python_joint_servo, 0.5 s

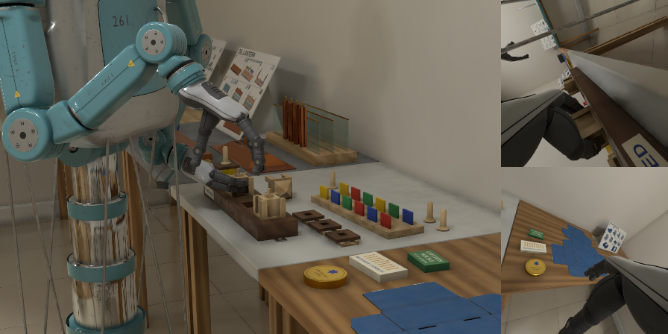R joints 9 8 -10 125 1 -93 12, 427 -201 242, 0 0 -100, 100 0 0, 96, tips 15 -12 123, 21 106 124, 4 106 125. L joints -12 46 -80 94 -85 -82 55, 180 299 60, 68 64 -36, -69 73 0, 43, tips 15 -17 124, 21 -75 125, 4 -75 125. Torso joints 438. Base. Camera 1069 -1372 553, -44 87 -23, 89 45 -3
right.servo_j([0.153, 0.132, -0.171, 2.178, 0.024, -1.625, 0.215])
right.gripper.move(0.096)
right.move_thumb(0.015, -0.012, 0.123)
right.move_index(0.021, 0.106, 0.124)
right.move_middle(0.004, 0.106, 0.125)
left.servo_j([-0.209, 0.801, -1.390, 1.638, -1.481, -1.425, 0.968])
left.gripper.move(0.043)
left.move_thumb(0.015, -0.017, 0.124)
left.move_index(0.021, -0.075, 0.125)
left.move_middle(0.004, -0.075, 0.125)
torso.move(0.438)
base.move(0.000, 0.000, 0.000)

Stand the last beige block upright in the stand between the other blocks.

left.servo_j([-0.235, 0.850, -1.386, 1.764, -1.473, -1.444, 0.896])
left.gripper.move(0.075)
left.move_thumb(0.015, -0.002, 0.124)
left.move_index(0.021, -0.092, 0.125)
left.move_middle(0.004, -0.092, 0.125)
